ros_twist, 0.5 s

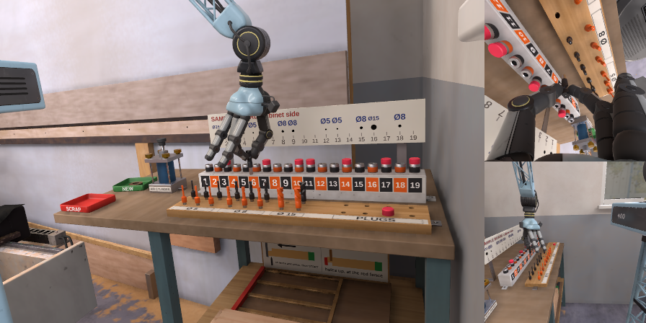R 519 -426 143, 11 13 -99, -67 74 3, 7, tips 0 -16 175, 30 102 174, 0 14 177, -30 105 172. Base. Camera -398 -556 311, 97 16 -20, 14 -98 -10

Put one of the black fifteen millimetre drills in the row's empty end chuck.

twist: {linear: {x: 0.135, y: 0.170, z: 0.048}, angular: {x: 0.00, y: 0.00, z: 0.00}}
gripper: {position: 0.000}
thumb: {thumb_x: 0.000, thumb_y: 0.000, thumb_z: 0.000}
index: {index_x: 0.000, index_y: 0.000, index_z: 0.000}
middle: {middle_x: 0.000, middle_y: 0.000, middle_z: 0.000}
ring: {ring_x: 0.000, ring_y: 0.000, ring_z: 0.000}
cmd_vel: {linear: {x: 0.000, y: 0.000}, angular: {z: 0.000}}
